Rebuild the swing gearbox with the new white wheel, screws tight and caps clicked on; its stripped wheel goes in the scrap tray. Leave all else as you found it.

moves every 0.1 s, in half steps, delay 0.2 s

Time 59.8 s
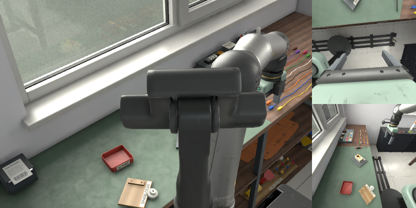C538 R574689481500600500575500566110e532603406

hold
B500497500
B500487500
B500475500
B500463500
B500454500
B500446500
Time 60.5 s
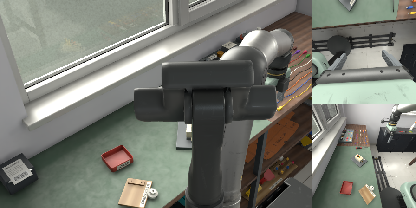C538 R582689488500600500575500566110e540603412

B500440500
B500438500
B500438500
B500441500
B500446500
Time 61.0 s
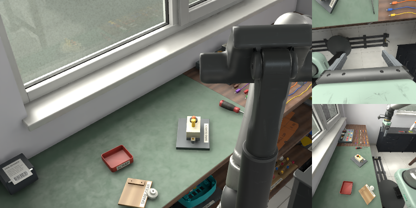C538 R609689512500600500575500566110e565603434

B500454500
B500463500
B500474500
B500486500
hold
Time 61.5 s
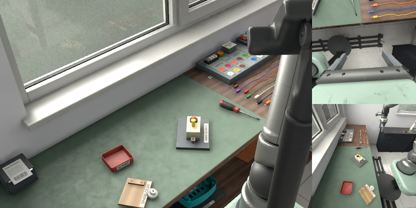C538 R625689525500600500575500566110e583603450

hold
hold
hold
hold
R491502499500502500460
R480506499500504500460
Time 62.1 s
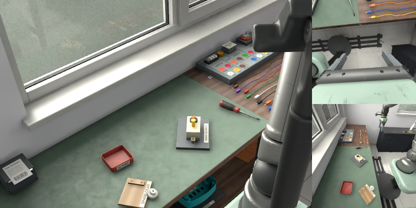C538 R625689526500600500575500566110e583603450

R463512500500508500460
R446518501500512500462
R426522500500518500500
R411528500500522500500
R403530501500522500500
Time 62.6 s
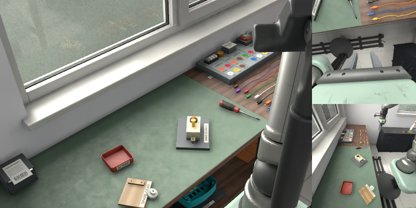C538 R615692526500600500580500560032e579602448

R400530500500522500500
R399532501500522500500
R399532501501522502500
R400530500501524502500
R400530500500524500500
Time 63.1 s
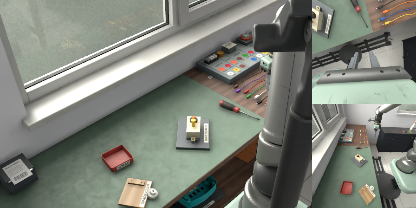C538 R585702526500600500592500539032e572601447

R399532501500524500500
R400532498500524500500
R400530500500522500500
R399532501501522502500
R399534501501524502500
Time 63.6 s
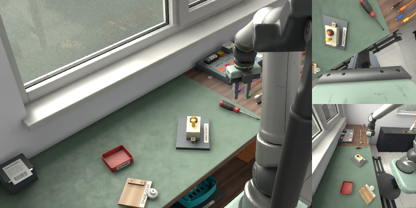C538 R557711526501600500598499517032e565602451

R402534499500524500500
R407536500500522500500
R411540500501520502500
R429540501501516502500
R446538501500512500500
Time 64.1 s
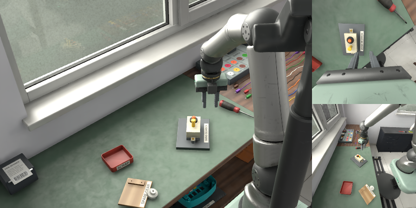C538 R530721526500600500600500496032e554606459

R470530500500508500500
R487522501
R498510501
hold
hold
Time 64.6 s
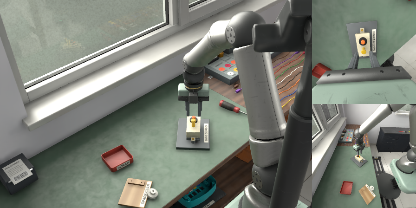C538 R522728526501600500599499489032e549609464

R500506500
R499516498
R501528497
R501536497
R499536498
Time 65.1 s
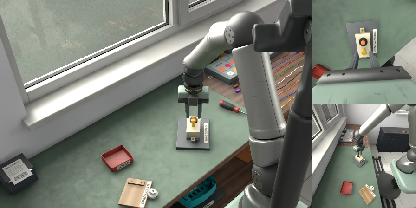C538 R522732525500600500599500489032e549611465

R500528500
R500520500
R500514500
hold
R500502500
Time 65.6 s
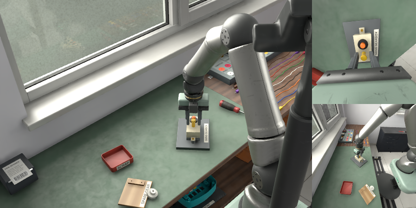C538 R522739525500600500599500489032e547613469

R500500500500500500468
hold
hold
hold
hold
hold
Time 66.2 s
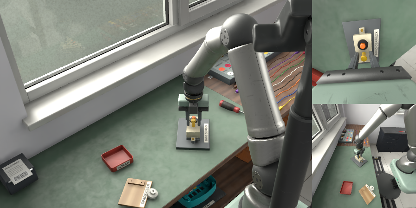C538 R522739525501600500599499489016e547614469

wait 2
R500496500
R500492500
R500486500
R500480500
R500474500
R500470500
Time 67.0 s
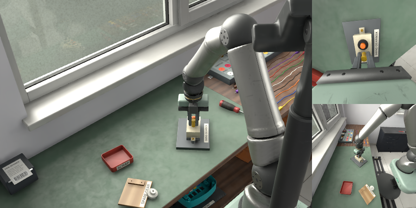C538 R522739525501600500599499489015e547613469

hold
hold
hold
R500500500
R500498500
R500490500
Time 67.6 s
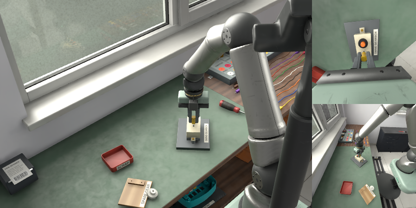C538 R522735525500600500599500489015e548612467

R502484499
R511484495
R522488491
R537504485
R550524479e527496502
